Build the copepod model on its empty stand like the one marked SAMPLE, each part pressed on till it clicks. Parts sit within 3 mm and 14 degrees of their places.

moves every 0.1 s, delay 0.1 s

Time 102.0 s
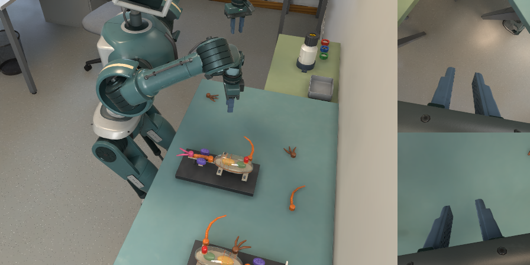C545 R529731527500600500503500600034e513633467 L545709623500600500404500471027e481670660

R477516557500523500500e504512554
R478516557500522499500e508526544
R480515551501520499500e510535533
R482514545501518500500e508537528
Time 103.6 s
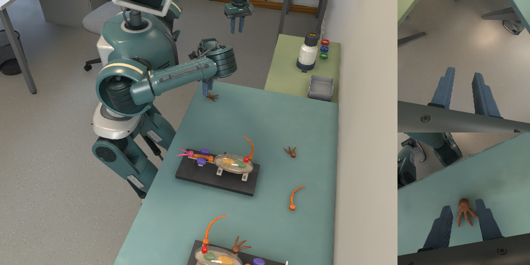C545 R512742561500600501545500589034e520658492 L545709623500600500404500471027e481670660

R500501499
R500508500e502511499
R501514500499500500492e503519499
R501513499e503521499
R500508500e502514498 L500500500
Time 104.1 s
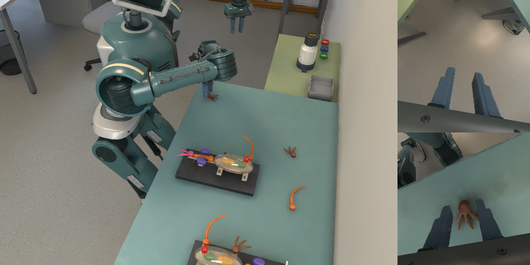C545 R512746561500600500545500589027e521664491 L545709623500600500404500471027e481670660

Re501507499
R500501500
hold
R500500500500500500482
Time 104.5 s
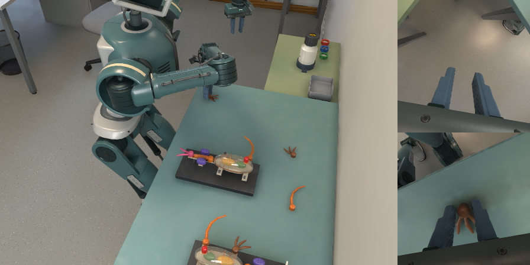C545 R512747561500600500545500589026e521666491 L545709623500600500404500471027e481670660

hold
hold
hold
hold
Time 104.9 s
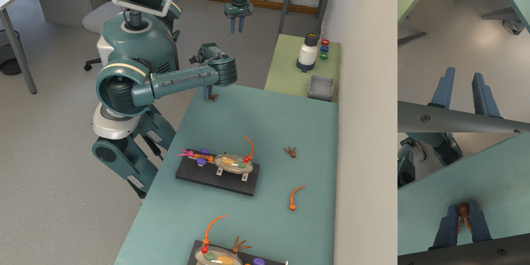C545 R512747561500600500545500589017e521666491 L545709623500600500404500471027e481670660

hold
R500493498500499500500
R501485493500496500500
R504481481500488500500
R507480467500480500500
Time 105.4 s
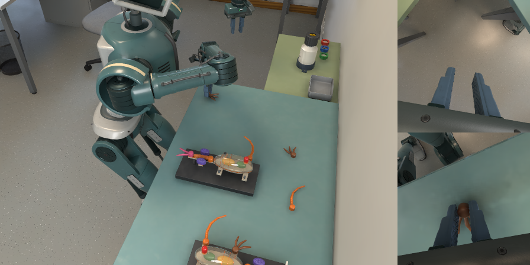C545 R512743559500600500541500591017e522663486 L545709623500600500404500471027e481670660

R508480455500472500500
R507481448500466500500
R507482444500464501500
R508483443499463501500
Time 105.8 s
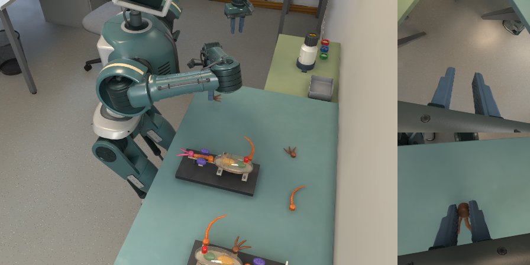C545 R515735539501600501499499600017e522657464 L545709623500600500404500471027e481670660

R509484442499462500500
R508486442499462500500
R508487442500462501500
R509488441500462501500
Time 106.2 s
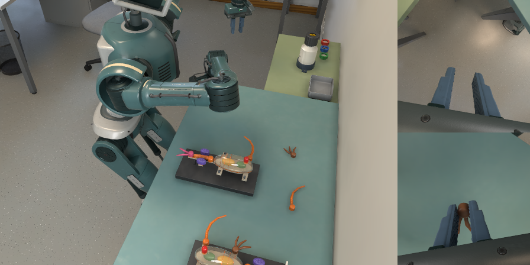C545 R519728515501600500448500585017e514654438 L545709623500600500404500471027e481670660

R509489440499461501500
R509491440499461501500
R509493442500461501500
R509494441500461500500e458506459
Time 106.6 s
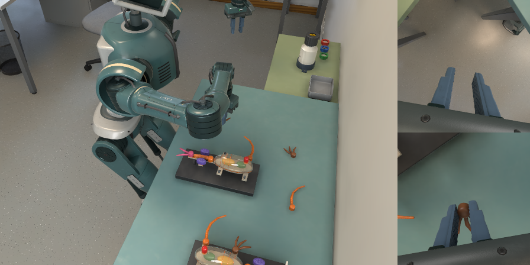C545 R523724487500600501408499538017e499656416 L545709623500600500404500471027e481670660

R508496445500464500500e460503467
R507499452499468500500e466506474
R505505467499478500500e478508484
R503510482500487500500
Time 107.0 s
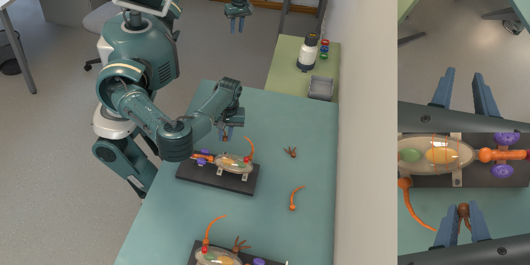C545 R526723468500600501400500497017e484659404 L545709623500600500404500471027e481670660

R502509492500494500500
hold
hold
hold
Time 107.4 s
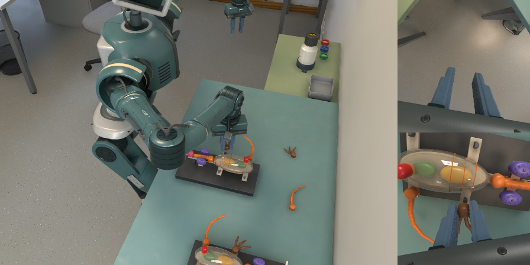C545 R526726465500600501401500490017e483660403 L545709623500600500404500471027e481670660

R499503501499498500500
R498507500499497499500
R498509500
R499509499
R500507498
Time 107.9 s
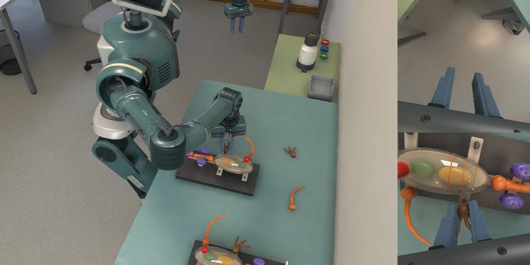C545 R526728465501600500401501487017e483662403 L545709623500600500404500471027e481670660

R500506498
R500505499
R500505500
R499507500
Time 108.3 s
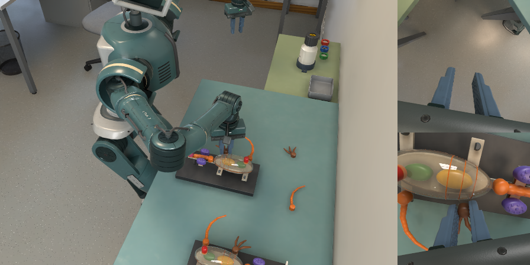C545 R526731464501600500401501487017e483663403 L545709623500600500404500471027e481670660

R499510501
R498512501
R497515500
R497515500
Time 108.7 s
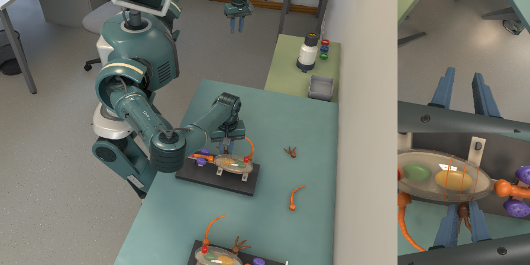C545 R526732464502600499401502487017e483663403 L545709623500600500404500471027e481670660

hold
hold
R497510501501499503500
R498504501
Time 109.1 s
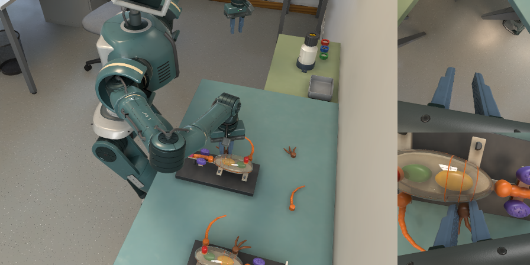C545 R526732464502600500401502487017e483664403 L545709623500600500404500471027e481670660

R498501501
R499498501500499502500
R499497501
hold
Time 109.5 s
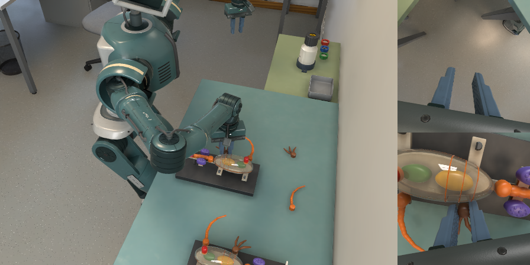C545 R526732464500600500401500487017e483664403 L545709623500600500404500471027e481670660

hold
R500500500500500500500
hold
hold
hold
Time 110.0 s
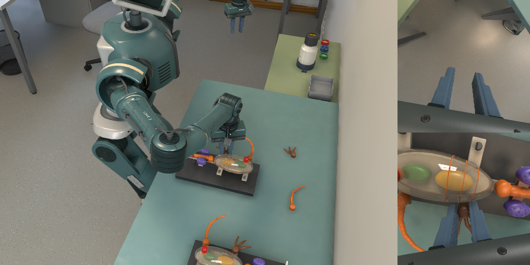C545 R526732464500600500401500487017e483664403 L545709623500600500404500471027e481670660

R500500500500500500510
R500500500500500500509
hold
hold
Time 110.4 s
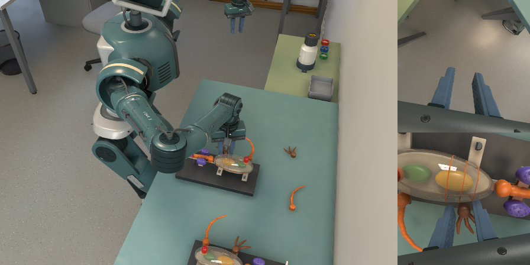C545 R526732464500600500401500487026e483664403 L545709623500600500404500471027e481670660

R499499500
R499493501500499501500
R500485501501500501500
R505477502500507500500
R512473502500516500508
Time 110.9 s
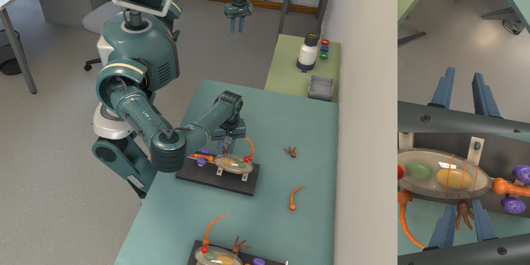C545 R526728465500600501401500488026e483662403 L545709623500600500404500471027e481670660

R523479504500531500500
R534490505500546500500e520490515
R539499506499553500500
R540502507499554500500
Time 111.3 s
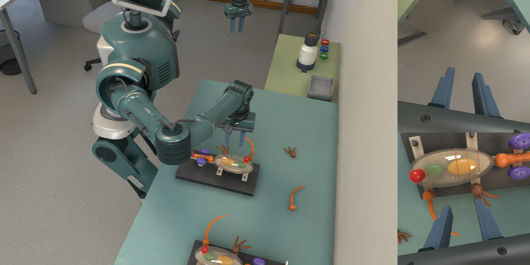C545 R537721466499600501408499538034e491658409 L545709623500600500404500471027e481670660

R540504507500556499500
R540506506500556499500
R539509506499555499500e523499523
R540513506499555499500
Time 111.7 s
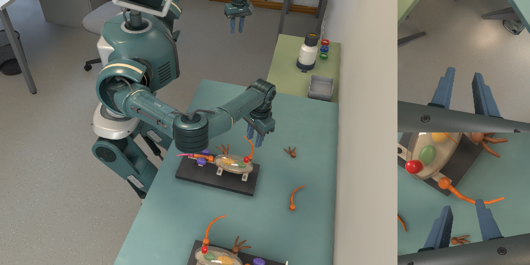C545 R554723469499600501464499593034e501658418 L545709623500600500404500471027e481670660

R540516507499555499500
R539519506499555499500
R540522506499556499500
R540523506499555499500
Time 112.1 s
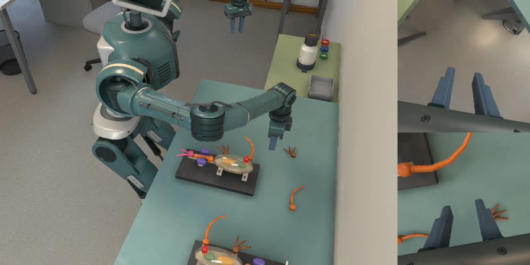C545 R571729472500600500543500590034e511662430 L545709623500600500404500471027e481670660

R536522506499550499500
R532521506499545499500
R526519504500536499500
R519516503500526499500
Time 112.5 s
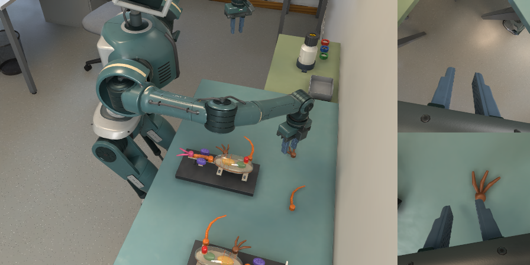C545 R585739474500600500591500541034e519669444 L545709623500600500404500471027e481670660

R510510501499515499500
R503504501
R501501500500501499500
hold
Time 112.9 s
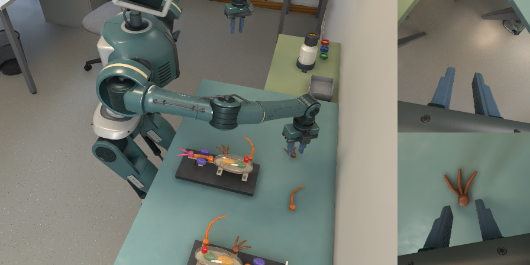C545 R589742475501600499597500524034e520672448 L545709623500600500404500471027e481670660

hold
R500506501
R500513502500500501492
R500514502
